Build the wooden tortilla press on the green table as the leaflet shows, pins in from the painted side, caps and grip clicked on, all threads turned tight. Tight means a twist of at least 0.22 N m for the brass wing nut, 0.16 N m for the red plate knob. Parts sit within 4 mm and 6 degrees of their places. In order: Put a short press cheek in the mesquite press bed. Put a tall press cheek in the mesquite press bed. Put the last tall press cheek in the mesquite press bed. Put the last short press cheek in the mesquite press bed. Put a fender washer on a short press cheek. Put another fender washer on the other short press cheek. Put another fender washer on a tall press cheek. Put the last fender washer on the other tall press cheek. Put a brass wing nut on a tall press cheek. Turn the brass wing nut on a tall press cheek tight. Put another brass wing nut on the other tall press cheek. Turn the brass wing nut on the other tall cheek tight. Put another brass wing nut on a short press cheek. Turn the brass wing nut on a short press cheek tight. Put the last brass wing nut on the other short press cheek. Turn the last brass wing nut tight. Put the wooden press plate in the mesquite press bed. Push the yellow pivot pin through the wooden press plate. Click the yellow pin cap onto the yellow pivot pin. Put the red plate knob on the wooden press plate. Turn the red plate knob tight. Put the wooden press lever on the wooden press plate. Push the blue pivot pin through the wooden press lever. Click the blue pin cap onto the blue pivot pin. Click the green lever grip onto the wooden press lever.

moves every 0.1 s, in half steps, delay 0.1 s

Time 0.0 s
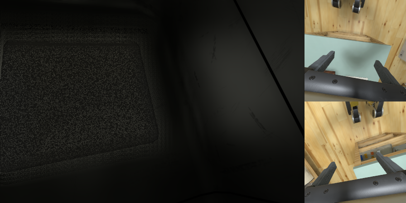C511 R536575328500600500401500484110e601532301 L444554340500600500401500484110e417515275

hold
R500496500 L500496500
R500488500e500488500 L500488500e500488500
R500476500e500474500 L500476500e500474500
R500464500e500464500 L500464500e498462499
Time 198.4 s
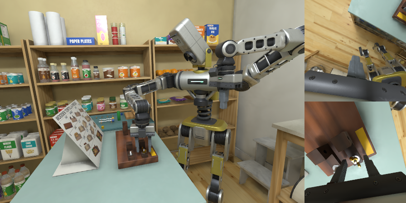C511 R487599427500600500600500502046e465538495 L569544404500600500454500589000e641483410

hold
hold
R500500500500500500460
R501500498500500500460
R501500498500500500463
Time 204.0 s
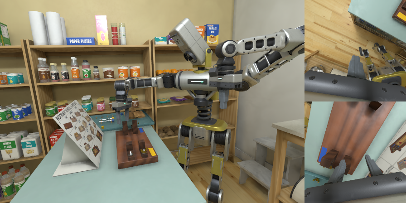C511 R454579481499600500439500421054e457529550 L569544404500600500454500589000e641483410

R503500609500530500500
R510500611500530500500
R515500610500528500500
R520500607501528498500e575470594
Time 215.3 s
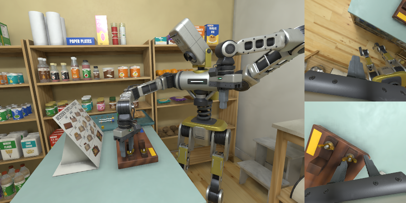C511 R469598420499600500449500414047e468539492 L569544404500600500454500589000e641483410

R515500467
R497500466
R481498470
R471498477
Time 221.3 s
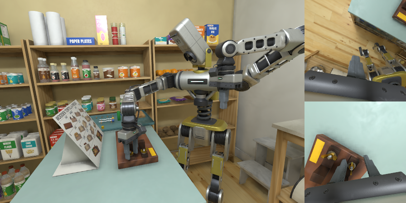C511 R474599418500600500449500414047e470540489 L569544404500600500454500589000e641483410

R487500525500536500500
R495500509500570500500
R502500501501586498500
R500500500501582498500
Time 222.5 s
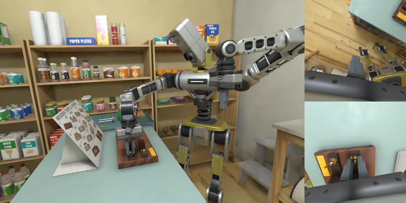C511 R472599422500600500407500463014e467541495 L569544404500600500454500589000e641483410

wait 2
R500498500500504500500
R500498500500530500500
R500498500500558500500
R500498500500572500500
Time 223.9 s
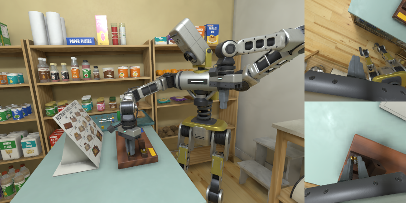C511 R472599422500600500427500568014e467543495 L569544404500600500454500589000e641483410

R500498500500530500500
R500498500500530500500
R500498500500530500500
R500498500500530500500
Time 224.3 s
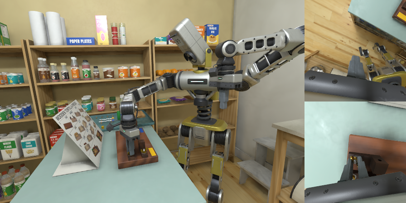C511 R472599422500600500444500583014e468544495 L569544404500600500454500589000e641483410

R500498500500530500500
R500498500500530500500
R500498500500532500500
R500498500500532500500
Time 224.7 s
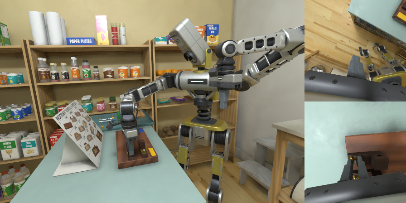C511 R472599422500600500463500593014e468544495 L569544404500600500454500589000e641483410

R500498500500530500500
R500498500500524500500
R500498500500516500500
R500498500500512500500
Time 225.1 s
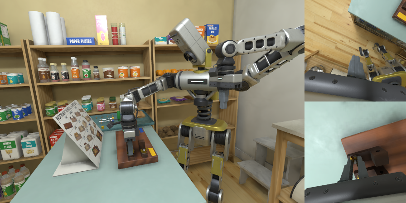C511 R472599422500600500482500598014e468545494 L569544404500600500454500589000e641483410

R500498500500512500500
R500498500500514500500
R500498500500514500500
R500498500500512500500
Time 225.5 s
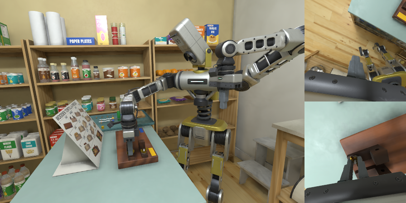C511 R472599422500600500489500599014e468545494 L569544404500600500454500589000e641483410

R500500500500498500500
hold
hold
hold
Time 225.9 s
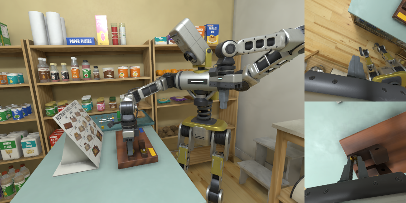C511 R472599422500600500490500600014e468545494 L569544404500600500454500589000e641483410

hold
R500500500500498500518
hold
hold
hold
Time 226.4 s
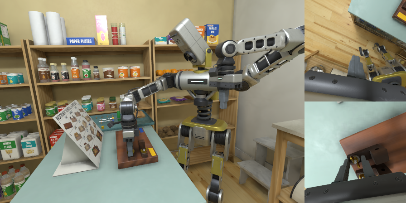C511 R472599422500600500490500599032e468545494 L569544404500600500454500589000e641483410

R500488500
R500458500
R498428506501498498500
R492410521502492494500
R483412537503486490500
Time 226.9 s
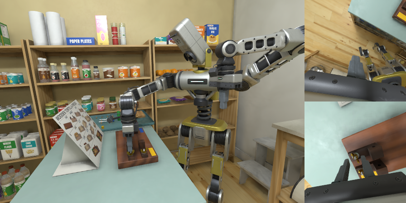C511 R472591423500600500489500599032e467542495 L569544404500600500454500589000e641483410

R474432557504478487500
R467458572503472482516
R466480578503468480500e470480564
R466494578502468478500
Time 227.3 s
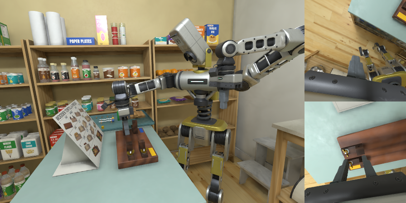C511 R467576434509600502474500597048e461536503 L569544404500600500454500589000e641483410

R467498580500470477500
R469500587498470479500
R470500591495470480500
R471498596493470479500
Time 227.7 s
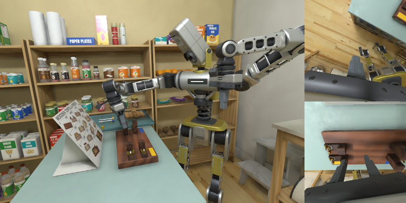C511 R460575451524597506453506588048e456535519 L569544404500600500454500589000e641483410

R474498599491472479500
R479500604489474480500
R481498605486474482500
R483498605486476484500
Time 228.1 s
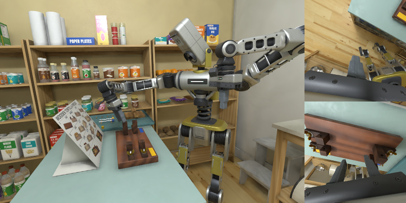C511 R454575473537593505438520576048e455534538 L569544404500600500454500589000e641483410

R485498604485478486500
R487500604485480487500
R489498605482480489500
R491498606481482493500
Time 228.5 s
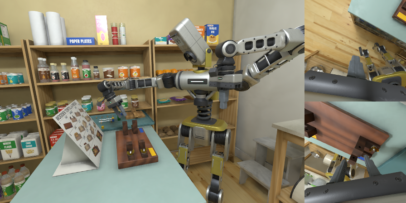C511 R451575495546589502429535561048e459530558 L569544404500600500454500589000e641483410

R493498606483482495500
R493500606482484497500
R495500607482484499500
R495500607481484501500
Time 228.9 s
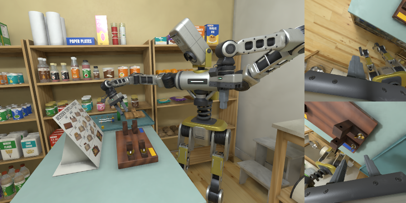C511 R450574518550587496424546546048e468520575 L569544404500600500454500589000e641483410

R498500605482484505500
R497500607483484508500e559466550
R497500607485484510500
R497502607484484512500
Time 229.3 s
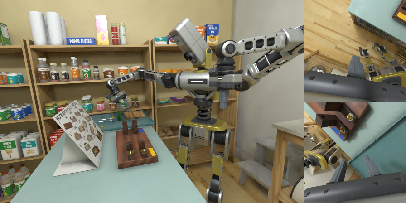C511 R449574541548587489418548531048e481510587 L569544404500600500454500589000e641483410

R499502606486482515500
R499502606489482518500
R501502608493480519500
R501502608494480521500e556498528
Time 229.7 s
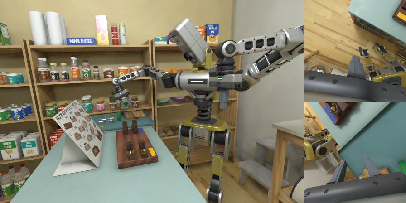C511 R449575563540591485410542515048e493506595 L569544404500600500454500589000e641483410

R503500609495478524500
R503502609497476524500
R504502605503474526500
R504504599505474526500
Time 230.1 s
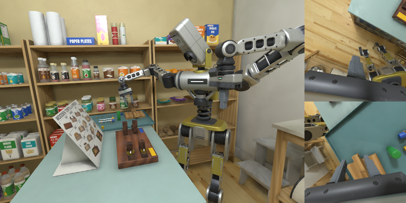C511 R450575587526596487404526499048e505505600 L569544404500600500454500589000e641483410

R505506595507474527500
R504516590509476526500
R503532578511480522500e538524513
R502546561508484517500e526532511
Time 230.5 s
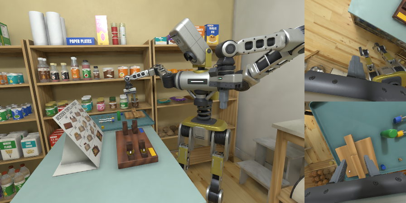C511 R451577607509599495402508481048e516506603 L569544404500600500454500589000e641483410

R501558540506488510500e512532508
R500562523505494505500
R500556508
R499542502
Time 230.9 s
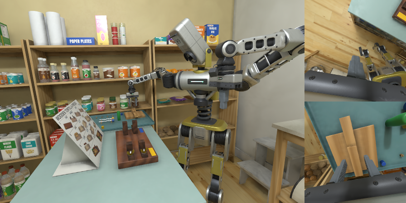C511 R451589617500600500404500473048e519513605 L569544404500600500454500589000e641483410

R500522500
hold
hold
R506514500
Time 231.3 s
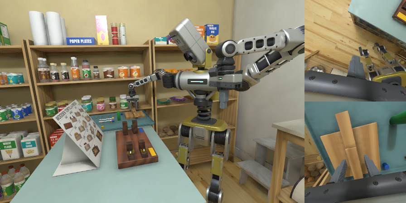C511 R451594617500600500404500473048e518515605 L569544404500600500454500589000e641483410

R510530501
R506538500
R502536501
R500532500
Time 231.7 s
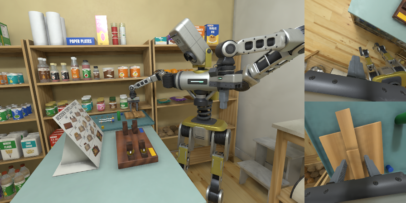C511 R452599617500600500404500473048e518517605 L569544404500600500454500589000e641483410

R500528500
R500518500
R500506500
hold
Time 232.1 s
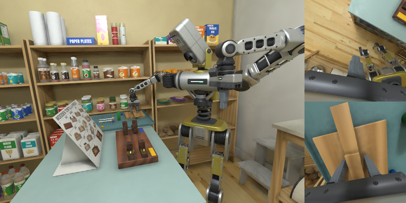C511 R452605617500600500404500473048e517520605 L569544404500600500454500589000e641483410

R500498500500500500460
R500500500500500500460
R500500500500500500464
hold
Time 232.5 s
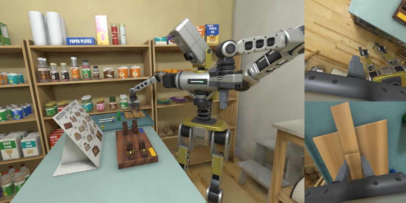C511 R452605617500600500404500473032e517520605 L569544404500600500454500589000e641483410

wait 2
R500466500e512492501
R500430500
R499400502
R500386500
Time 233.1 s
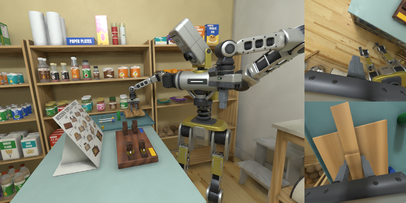C511 R452599617500600500404500473032e519518605 L569544404500600500454500589000e641483410

R500382500
R499384498
R495390482499500502500e508462492
R487398463
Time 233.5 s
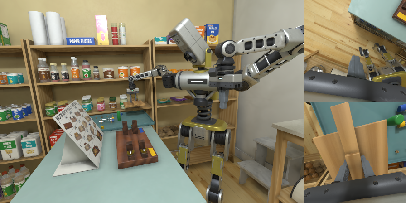C511 R452575617500600500404500473032e522506604 L569544404500600500454500589000e641483410

R478422438499500502500
R470448415499500502500
R464474399499500504500
R463490394
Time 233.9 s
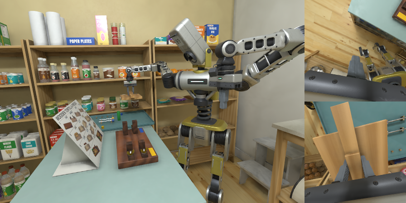C511 R448558605499600500404499473032e521499602 L569544404500600500454500589000e641483410

R463496394499500504500
R461496394499500504500
R466496393499500504500
R470496392499500504500e448504485
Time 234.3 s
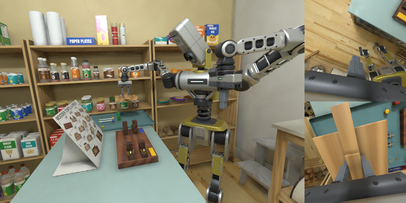C511 R440558582497600499404497474032e512496599 L569544404500600500454500589000e641483410

R476496392499500504500
R483496389497500503500
R494496388497500503500
R502494388499498504500
